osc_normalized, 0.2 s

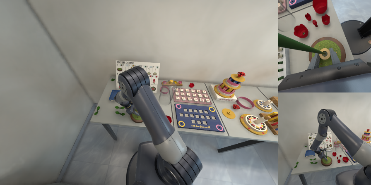R 400 206 57, 0 -56 -83, -100 1 0, 35. Base. Head 6 50. Camera 17 162 779, 63 6 -77, 10 -100 0

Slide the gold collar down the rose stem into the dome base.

[0.003, -0.003, -0.027, 0.000, 0.000, 0.000, 0.39, 0.000, 0.000, 0.000, 0.000, 0.000]
